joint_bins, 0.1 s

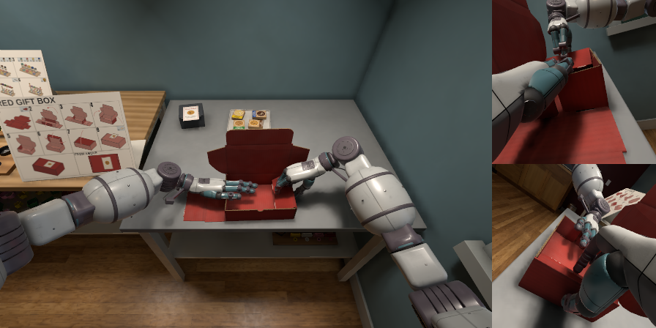R joints 27 27 -18 89 82 -85 -73, 588 -154 55, 0 26 -97, -2 97 26, 26, tips 21 28 153, 22 94 154, 9 54 93. L joints 51 41 -77 77 136 -49 -79, 563 68 -12, -24 -47 -85, -25 87 -42, 33, tips 65 -130 92, 37 -177 119, 6 -190 126. Torso joints 569. Base. Head 0 48. Camera 104 0 747, 67 0 -74, 0 -100 0

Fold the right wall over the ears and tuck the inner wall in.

131 129 122 132 118 127 135 41 128 129 128 128 127 128 128 128 127 128 128 128 128 128 128 128 72 128 128 128 128 128 128 128 128 128 128 128 128 128 128 128
